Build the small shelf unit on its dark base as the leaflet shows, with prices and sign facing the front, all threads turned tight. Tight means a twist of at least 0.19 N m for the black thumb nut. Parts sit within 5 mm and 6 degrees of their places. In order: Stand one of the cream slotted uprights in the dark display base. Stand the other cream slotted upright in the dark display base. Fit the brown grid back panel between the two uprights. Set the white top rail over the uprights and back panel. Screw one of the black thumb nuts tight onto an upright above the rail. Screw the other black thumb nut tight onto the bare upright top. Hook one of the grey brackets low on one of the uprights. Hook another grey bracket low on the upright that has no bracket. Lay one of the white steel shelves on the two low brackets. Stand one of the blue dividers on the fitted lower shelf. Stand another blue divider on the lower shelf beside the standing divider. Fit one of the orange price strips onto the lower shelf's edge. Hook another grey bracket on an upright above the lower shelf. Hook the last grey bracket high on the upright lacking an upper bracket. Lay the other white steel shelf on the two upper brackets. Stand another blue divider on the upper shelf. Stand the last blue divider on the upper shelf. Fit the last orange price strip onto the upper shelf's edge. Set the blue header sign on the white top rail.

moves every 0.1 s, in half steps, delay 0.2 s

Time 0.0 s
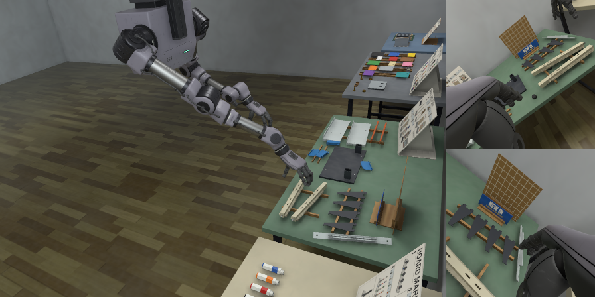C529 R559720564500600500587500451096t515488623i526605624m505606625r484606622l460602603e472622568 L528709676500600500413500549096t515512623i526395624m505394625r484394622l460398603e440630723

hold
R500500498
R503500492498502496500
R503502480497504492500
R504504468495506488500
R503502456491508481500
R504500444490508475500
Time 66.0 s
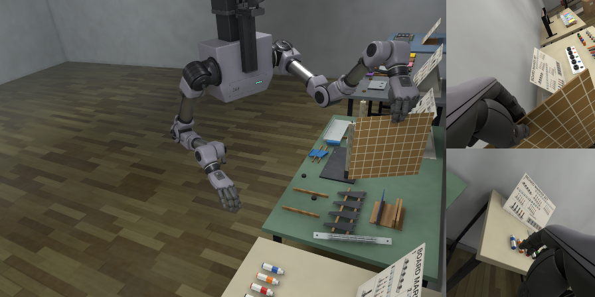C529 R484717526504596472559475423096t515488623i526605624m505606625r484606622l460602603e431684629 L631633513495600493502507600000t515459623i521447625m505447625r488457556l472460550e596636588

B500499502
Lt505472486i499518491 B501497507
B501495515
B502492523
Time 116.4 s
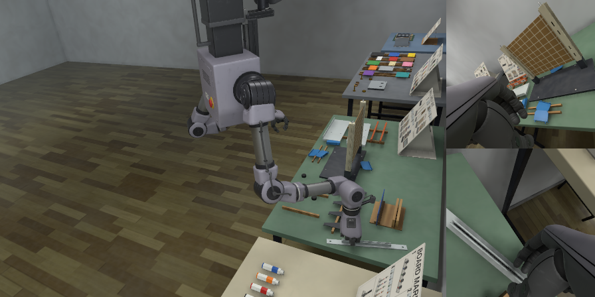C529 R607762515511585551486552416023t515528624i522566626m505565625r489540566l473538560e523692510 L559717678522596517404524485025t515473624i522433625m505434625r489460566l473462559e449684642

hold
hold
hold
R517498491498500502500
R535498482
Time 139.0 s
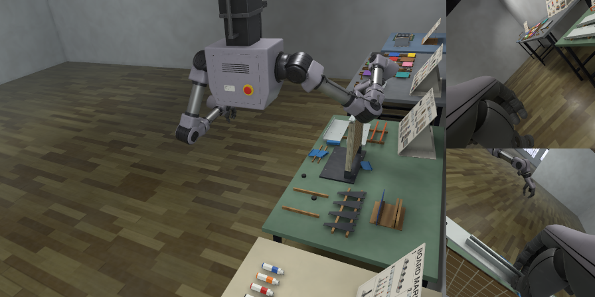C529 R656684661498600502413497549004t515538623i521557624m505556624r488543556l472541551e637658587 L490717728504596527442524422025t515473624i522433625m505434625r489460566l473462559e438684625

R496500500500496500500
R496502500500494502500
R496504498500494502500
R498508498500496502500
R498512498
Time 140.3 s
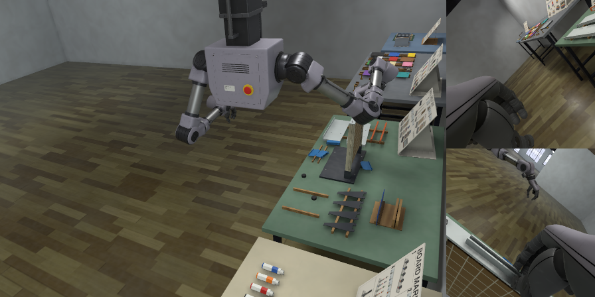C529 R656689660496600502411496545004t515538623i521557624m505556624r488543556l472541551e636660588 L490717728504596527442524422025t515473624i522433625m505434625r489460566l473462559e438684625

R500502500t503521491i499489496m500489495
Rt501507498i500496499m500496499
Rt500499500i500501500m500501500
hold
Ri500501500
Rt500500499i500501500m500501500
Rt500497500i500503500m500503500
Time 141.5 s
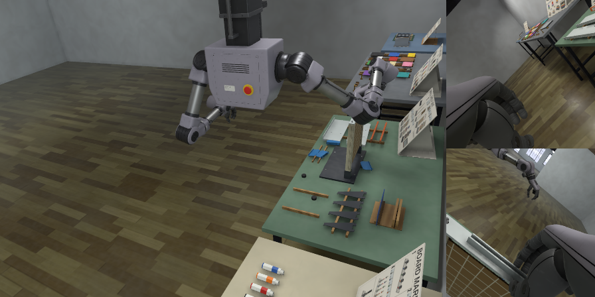C529 R656689660496600502411496545020t515530623i522565625m505565625r488542559l472540552e636660588 L490717728504596527442524422025t515473624i522433625m505434625r489460566l473462559e438684625

R500488500m500499500r500500503l500499504
R500478500r500500502l500499502
R502470500
R502470500l500499501
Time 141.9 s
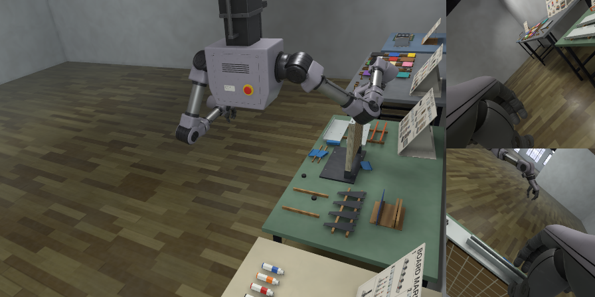C529 R656688660496600502411496545024t515528624i522567626m505566625r489540565l473539558e636660588 L490717728504596527442524422025t515473624i522433625m505434625r489460566l473462559e438684625

R500476500
R500488500
R500496498
hold
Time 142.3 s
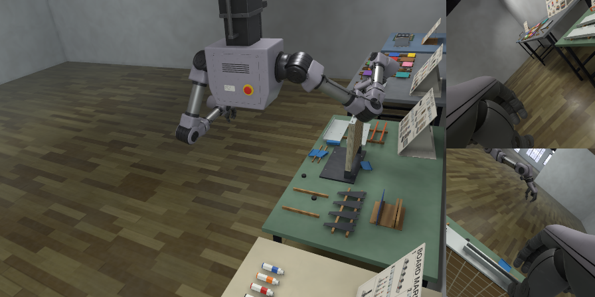C529 R656682660496600502411496545023t515528624i522566626m505566625r489540566l473537560e638657588 L490717728504596527442524422025t515473624i522433625m505434625r489460566l473462559e438684625

R500500500
hold
R498500500t500498500i500502500m500502501
R482496499t500495500i500505500m500505501
R460494497498498498500t500492500i501508500m500508500
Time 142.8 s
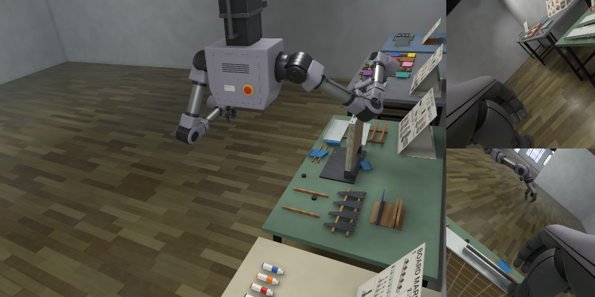C529 R656681660496600502411496545023t515528624i522566626m505566625r489540566l473537560e638657588 L490717728504596527442524422025t515473624i522433625m505434625r489460566l473462559e438684625

R438502494498496496500
R423514487498496496500
R413532478498498496500
R414548470496498496500
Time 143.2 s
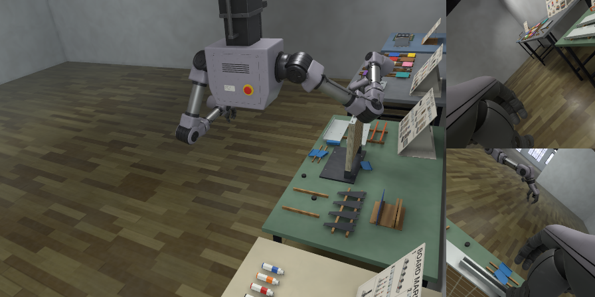C529 R649681659498600501410498543037t515521624i523573626m505573625r489540566l473537560e637657584 L490717728504596527442524422025t515473624i522433625m505434625r489460566l473462559e438684625

R420560464496498496500
R423568459498498496500
R429572453
R433570449500500498500
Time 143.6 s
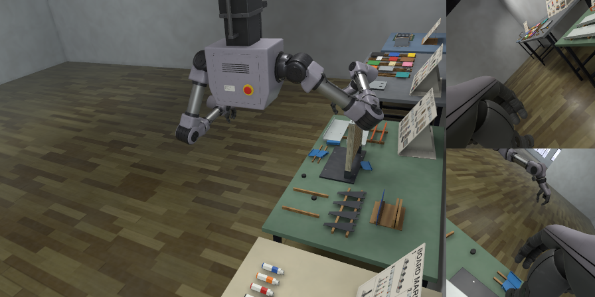C529 R631690654502600498409503542039t515520624i523574626m505574625r489540566l473537560e632659572 L490717728504596527442524422025t515473624i522433625m505434625r489460566l473462559e438684625

R436572445
R438570444
R440570440
R444570438
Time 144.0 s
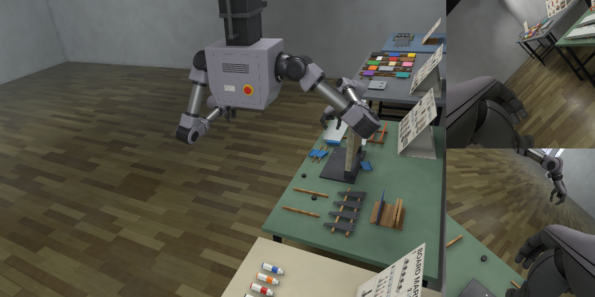C529 R616706643504600498409505542039t515520624i523574626m505574625r489540566l473537560e624660557 L490717728504596527442524422025t515473624i522433625m505434625r489460566l473462559e438684625

R448572436502502502500
R452576435
R457580431502504502500
R462578435502504502500
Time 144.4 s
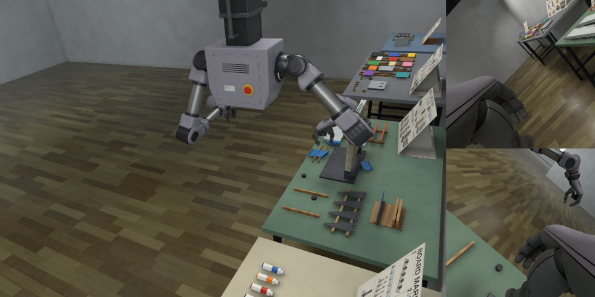C529 R604721630504600498409504542039t515520624i523574626m505574625r489540566l473537560e613661545 L490717728504596527442524422025t515473624i522433625m505434625r489460566l473462559e438684625

R466580436502504502500
R468582436500504502500
R469586434500506502500
R470582436
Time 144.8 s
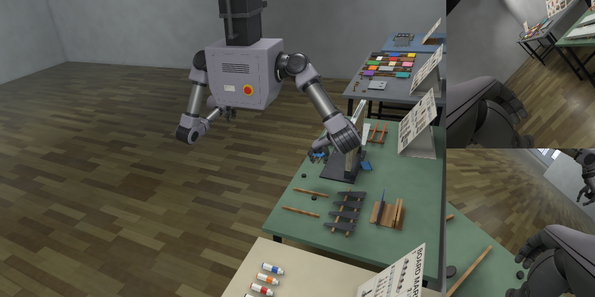C529 R596738616502600500410502545039t515520624i523574626m505574625r489540566l473537560e597662535 L490717728504596527442524422025t515473624i522433625m505434625r489460566l473462559e438684625

R472580440500504500500
R474572446500504500500
R479556456
R486540467500502500500
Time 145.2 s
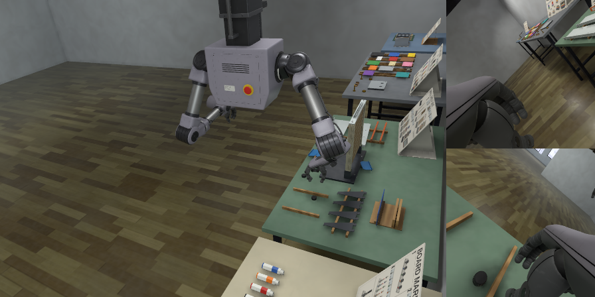C529 R589756602501600500412501548039t515520624i523574626m505574625r489540566l473537560e583664532 L490717728504596527442524422025t515473624i522433625m505434625r489460566l473462559e438684625

R493522483
hold
hold
hold
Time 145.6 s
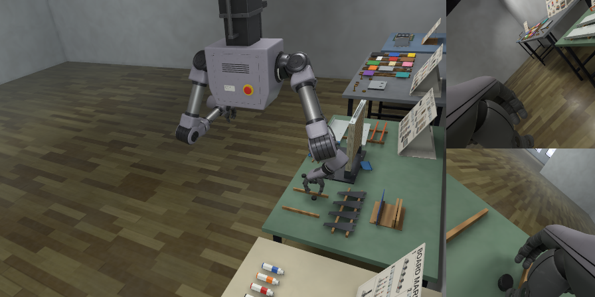C529 R586765595501600500413500549039t515520624i523574626m505574625r489540566l473537560e577666532 L490717728504596527442524422025t515473624i522433625m505434625r489460566l473462559e438684625

R500504500
R500510500500500502500
R500516498
R500518498
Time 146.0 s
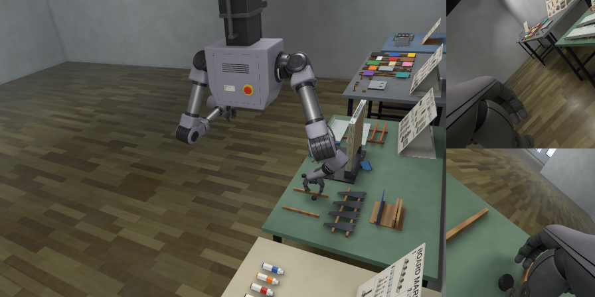C529 R586765595501600500413501549039t515520624i523574626m505574625r489540566l473537560e577666532 L490717728504596527442524422025t515473624i522433625m505434625r489460566l473462559e438684625

R500520500
R500522500
R500518500
R500516500
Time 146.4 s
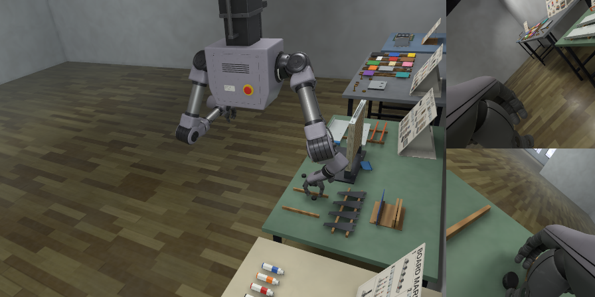C529 R586769595500600500413500549039t515520624i523574626m505574625r489540566l473537560e576669535 L490717728504596527442524422025t515473624i522433625m505434625r489460566l473462559e438684625

R500514500
R500510500
R500506500
hold
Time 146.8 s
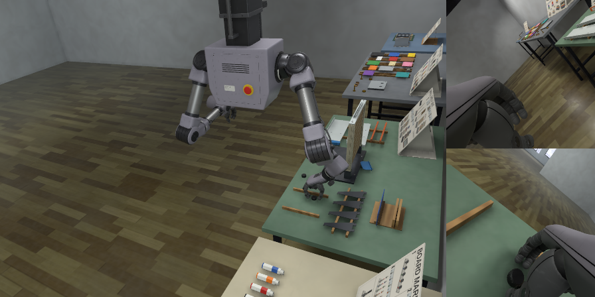C529 R586773595500600500413500549039t515520624i523574626m505574625r489540566l473537560e574671537 L490717728504596527442524422025t515473624i522433625m505434625r489460566l473462559e438684625

R500506500
hold
Rt500499500
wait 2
R500502500
R500498500t500501500i500498499m500499500
R500496502t500505500i499494500m500495500
Ri500495500
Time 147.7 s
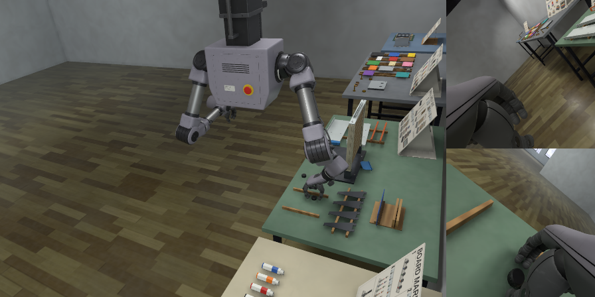C529 R586773595500600500413500549040t515519624i523574626m505574625r489540566l473537560e574671537 L490717728504596527442524422025t515473624i522433625m505434625r489460566l473462559e438684625

Rt500504500i500496500m500495500
Rt500504500i500495500m500495500
Ri500495500m500495500
Rt500504500i500495500m500495500
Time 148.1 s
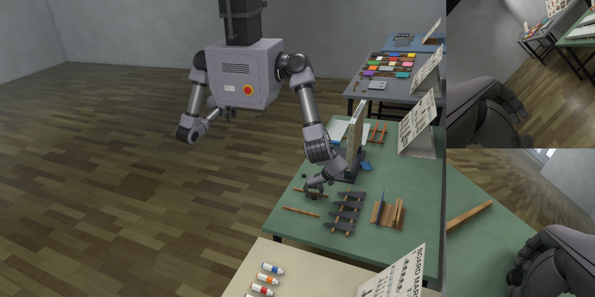C529 R586772595500600500413500549029t515524624i522568625m505568625r489540566l473537560e574671537 L490717728504596527442524422025t515473624i522433625m505434625r489460566l473462559e438684625

Rt500504500i500495500m500495500
Rt500504500i500495500m500495500
Rt500499500i500500499m500495500
Rt500502500i500498500m500499500
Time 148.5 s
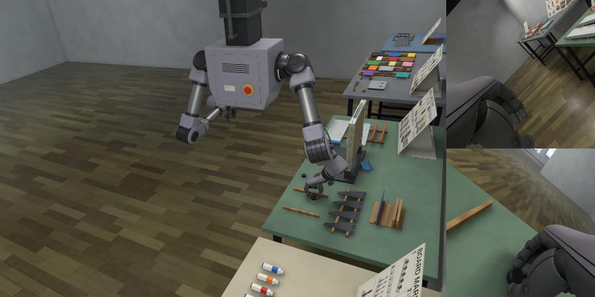C529 R586772595500600500413500549020t515527624i522563626m505562625r489540566l473537560e574671537 L490717728504596527442524422025t515473624i522433625m505434625r489460566l473462559e438684625

Rt501510498i500495499m500498499r500500499l500500499
Rt502517495i499492498m500496497r500500497l500500497
Rt502515496m500495497
Rt502514496i499491497m500494497r500500497l500500497
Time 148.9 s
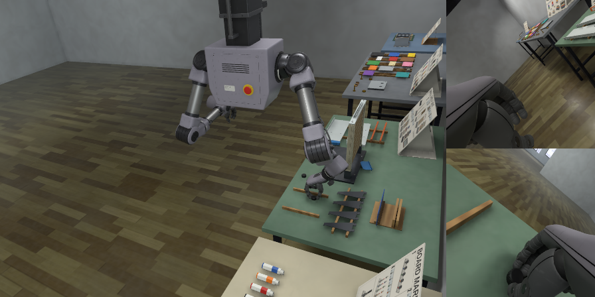C529 R586772595500600500413500549018t515528625i522562626m505561625r489540565l473537559e574671537 L490717728504596527442524422025t515473624i522433625m505434625r489460566l473462559e438684625

Ri499489497r500500497l500500498
Rt501514496l500500498
R500498500m500494498r500500497l500500498
R500492500t502515496l500500498
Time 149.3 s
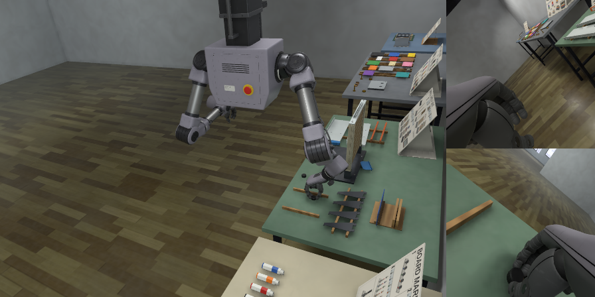C529 R586772595500600500413500549017t515529624i522562626m505560625r489540561l473537556e574671537 L490717728504596527442524422025t515473624i522433625m505434625r489460566l473462559e438684625

R502484498r500501497l500501498
R500476498t502516496l500501498
R500474500i499489496r500501498
R500478502t502517495m500493497r500501499l500501499
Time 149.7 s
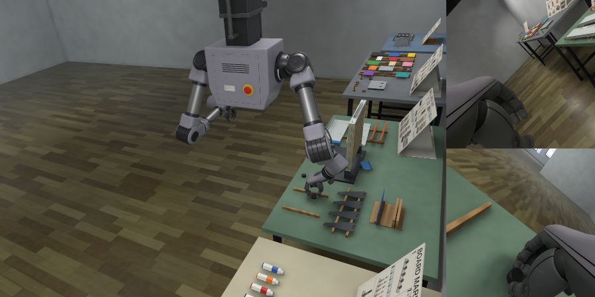C529 R586770595500600500413500549017t514529624i522562626m505560625r488541558l473538553e575670536 L490717728504596527442524422025t515473624i522433625m505434625r489460566l473462559e438684625

R500488500r500501499l500501499
Rt503518495r500501499
hold
Rt503519494i499489496r500501499l500501499
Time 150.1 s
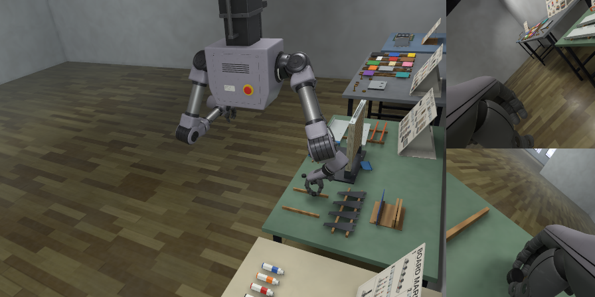C529 R586766595500600500413500549017t514529624i522562626m505560625r488542556l472539552e577667533 L490717728504596527442524422025t515473624i522433625m505434625r489460566l473462559e438684625

R502498502i499488496
R511488509500496500500
R525476518500492502500t503519494
R546464531500486502500
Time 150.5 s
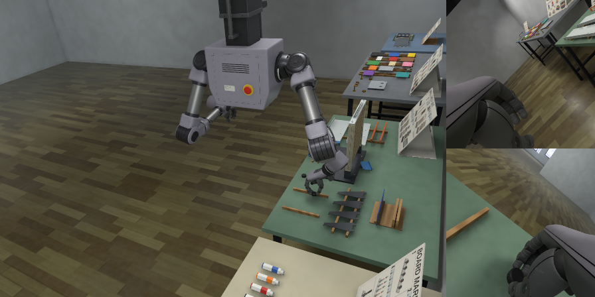C529 R586766595500600500413500549016t514529624i522562626m505560625r488543555l472540551e577667533 L490717728504596527442524422025t515473624i522433625m505434625r489460566l473462559e438684625

R557458540498482500500
R563456546498482500500
R563460546500484500500
R554468538500488500500
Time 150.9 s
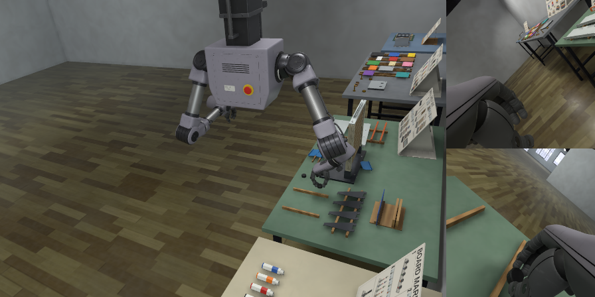C529 R596758602499600499408500539016t514529624i522562626m505560625r488543555l472540551e587667535 L491717728504596527442524422025t515473624i522433625m505434625r489460566l473462559e438684625

R540476529500490500500
R521488515
hold
hold
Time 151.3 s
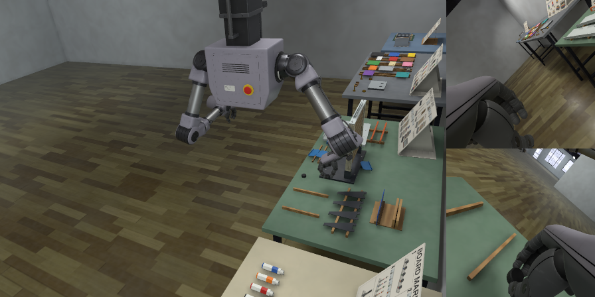C529 R606752610499600499405500531016t514529624i522562626m505560625r488543555l472540551e598667541 L490717728504596527442524422025t515473624i522433625m505434625r489460566l473462559e438684625

hold
hold
hold
R500496500 L500498500
R500490500e500492502 L500490500e500490500
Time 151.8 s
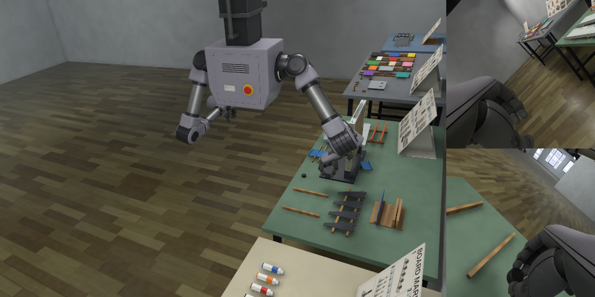C529 R606752610499600499405500531016t514529624i522562626m505560625r488543555l472540551e599668542 L490717728504596527442524422025t515473624i522433625m505434625r489460566l473462559e438684625

R500480500e498482502 L500480500e500478500
R500470500e498470504 L500468500e500466500
R500460500e500462502 L500460500e500460500
R500450500e504452498 L500450500e498456502
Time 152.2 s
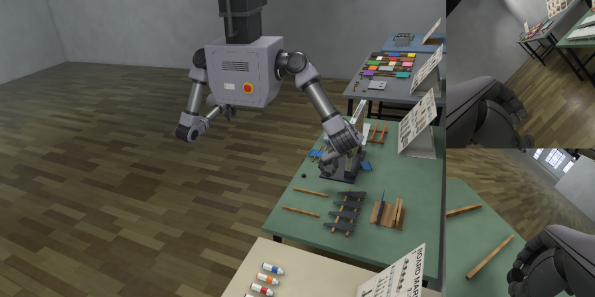C529 R606749610499600499405500531016t514529624i522562626m505560625r488543555l472540551e599665541 L490714728504596527442524422025t515473624i522433625m505434625r489460566l473462559e438682625

R500446500e508448497 L500446500e498456502
R500446500e508450497 L500448500e498456502
R500454500e504456500 L500456500e500458500
R500460500e498460502 L500460500e500458500
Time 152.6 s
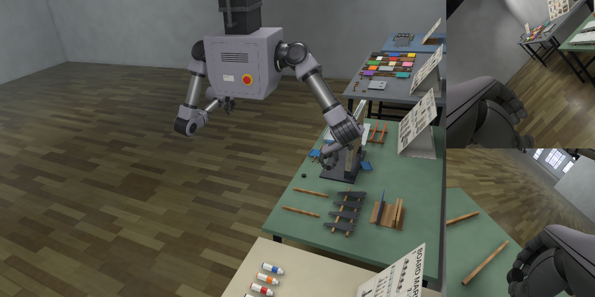C529 R606738610500600499405500531016t514529624i522562626m505560625r488543555l472540551e600655541 L490703728504596527442524422025t515473624i522433625m505434625r489460566l473462559e438673625

R500460500e498462502 L500460500e502458500
R500456500e500458502 L500458500e500458500
R500456500e502458500 L500456500e500458500
R500458500e500460502 L500458500e500458500
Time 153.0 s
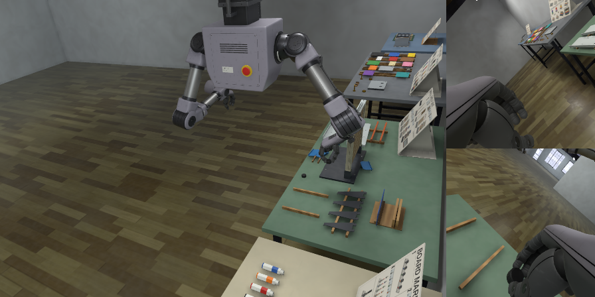C529 R606729610499600499405500531016t514529624i522562626m505560625r488543555l472540551e600646541 L490694728504596527442524422025t515473624i522433625m505434625r489460566l473462559e438664625

R500460500e500460502 L500460500e500458500
R500460500e498462502 L500462500e500458498
R500460500i499487495m500494498e498460502 L500460500e500458500
R500460500e500460502 L500460500e500458500
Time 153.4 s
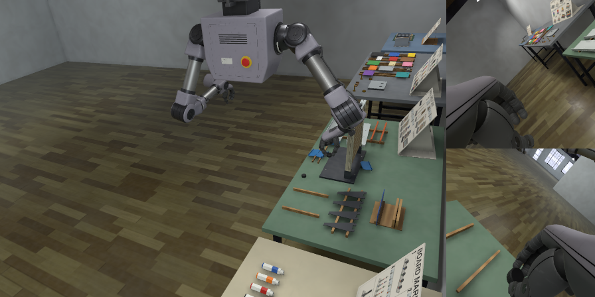C529 R606720610499600499405500531016t514529624i522562626m505560625r488543555l472540551e600637541 L490685728504596527442524422025t515473624i522433625m505434625r489460566l473462559e438655625

R500458500e502458500 L500456500e500458500
R500456500e502458500 L500456500e500458500
R500458500e500460502 L500458500e500458500
R500460500e500460502 L500460500e500458500
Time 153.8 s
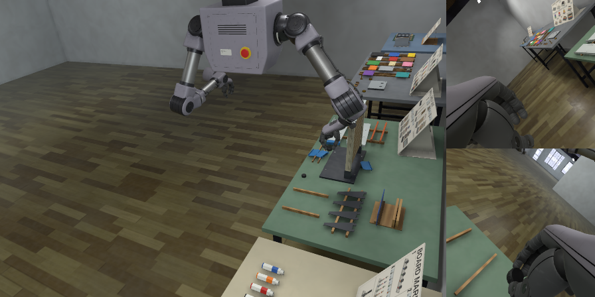C529 R606711610499600499405500531016t514529624i522562625m505560625r488543555l472540551e600628541 L490676728504596527442524422025t515473624i522433625m505434625r489460566l473462559e438646625

R500460500e500460502 L500460500e500458500
R500462500e496464504 L500464500e502458498
R500472500e489472507 L500474500e502460496
R500486500e492486505 L500486500e502476498
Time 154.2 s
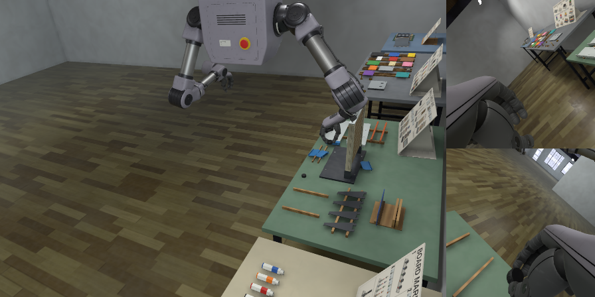C529 R606702610499600499405500531016t514529624i522562625m505560625r488543555l472540551e600619541 L490667728504596527442524422025t515473624i522433625m505434625r489460566l473462559e438637625

hold
hold
hold
hold
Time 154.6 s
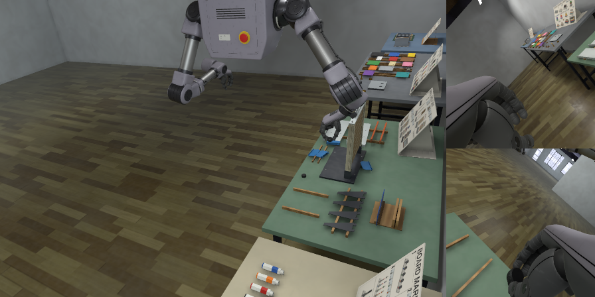C529 R606700610499600499405500531016t514529624i522562625m505560625r488543555l472540551e598615542 L490665728504596527442524422025t515473624i522433625m505434625r489460566l473462559e438631625

R515488509498496500500 L500498500
R531476522498492500500
R552464536500488500500
R561454542500486500500
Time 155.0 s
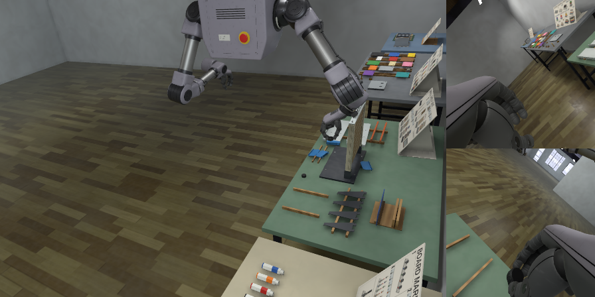C529 R608698611500600498404500529016t514529624i522562625m505560625r488543555l472540551e600615542 L490665728504596527442524422025t515473624i522433625m505434625r489460566l473462559e438632625

R573446549500484500500
R577446551500482500500
R577454549500482500500
R575462545502484500500
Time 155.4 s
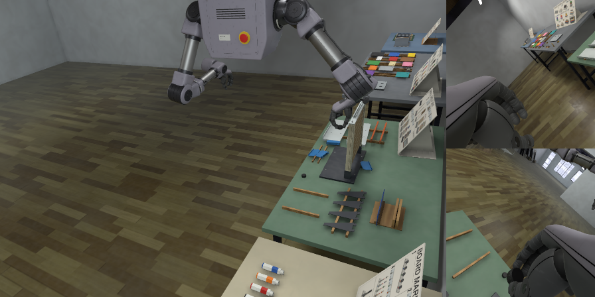C529 R622688620500600499402500519016t514529624i522562625m505560625r488543555l472540551e610615550 L491665728504596527442524422025t515473624i522433625m505434625r489460566l473462559e438631625

R560478536502490500500
R542492527502492498500
R521500514
R506500504
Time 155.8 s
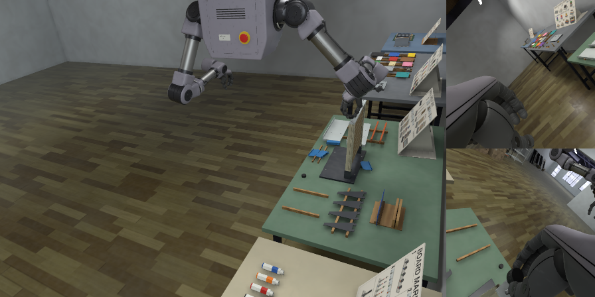C529 R636681629500600500400500509016t514529624i522562625m505560625r488543555l472540551e617618564 L491665728504596527442524422025t515473624i522433625m505434625r489460566l473462559e438631625

hold
R500500500
hold
R500504500
R500508500
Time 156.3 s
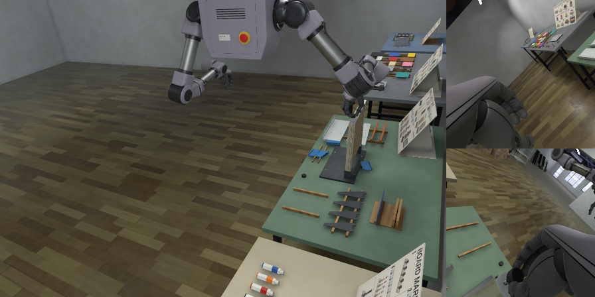C529 R638681630500600500400500508016t514529624i522562625m505560625r488543555l472540551e618619567 L490665728504596527442524422025t515473624i522433625m505434625r489460566l473462559e438632625

R500514500
R500516500
R500516500
R500514500
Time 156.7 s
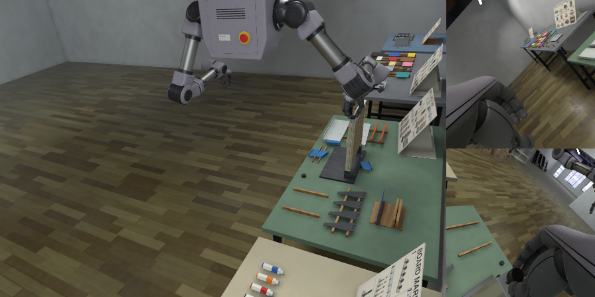C529 R638684630500600500400500508016t514529624i522562625m505560625r488543555l472540551e617620568 L490665728504596527442524422025t515473624i522433625m505434625r489460566l473462559e438632625

R500512500
R500510500
R500508500
hold
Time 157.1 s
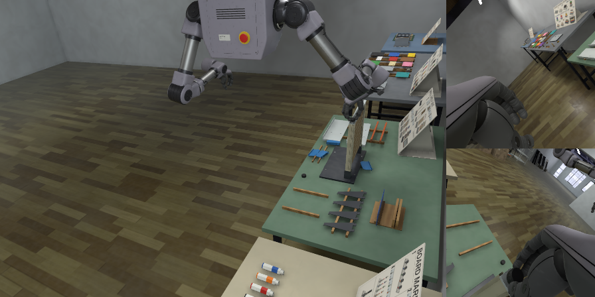C529 R638687630500600500400500508016t514529624i522562625m505560625r488543555l472540551e615622569 L490665728504596527442524422025t515473624i522433625m505434625r489460566l473462559e438632625

R500502500
hold
hold
R502502500500546500500
R502502498498590498500
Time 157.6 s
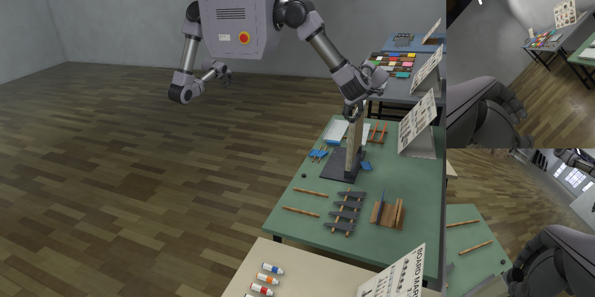C529 R638687630500600500400500508016t514529624i522562625m505559625r488543555l472540551e615623570 L491665728504596527442524422025t515473624i522433625m505434625r489460566l473462559e438631625

R502502494498610500500
R500502500502612500500
R500502498502608500500
R500502496502608498500
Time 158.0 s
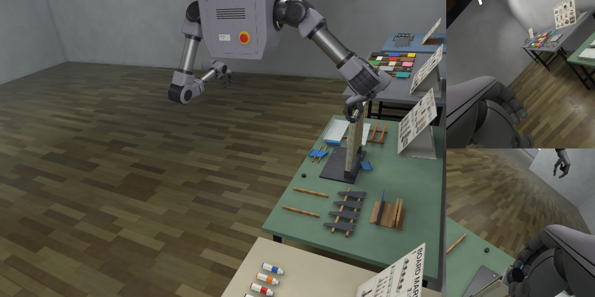C529 R638687630501600498422502563016t514529624i522562625m505559625r488543555l472540551e618613556 L491665728504596527442524422025t515473624i522433625m505434625r489460566l473462559e438631625

R498502498502602498500
R496502500502600500500
R496502500502598500500t505519494i499487496m500495498
R498502500502600498500
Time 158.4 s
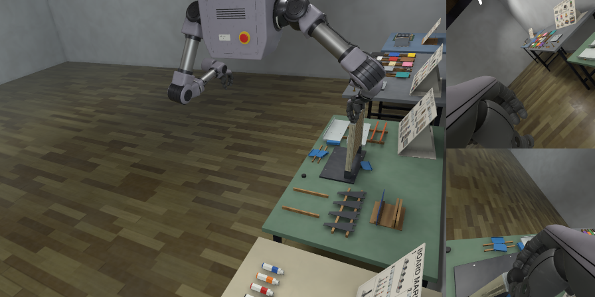C529 R638688629500600498487502599016t514529624i522562625m505559625r488543555l472540551e615602541 L491665728504596527442524422025t515473624i522433625m505434625r489460566l473462559e438631625

R498502498502602498500
R498502498500606496500
R498502500500610498500
R496502500500614498500
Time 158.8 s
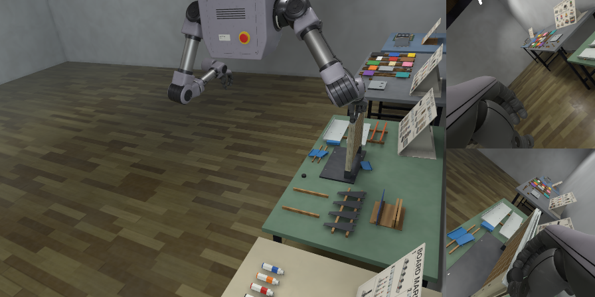C529 R638687629499600499556501583016t515529624i522562625m505559625r488543555l472540550e594614538 L491665728504596527442524422025t515473624i522433625m505434625r489460566l473462559e438632625

R498502498498614498500
R496502500498612498500
R498502502500612498500
R498502502500610500500
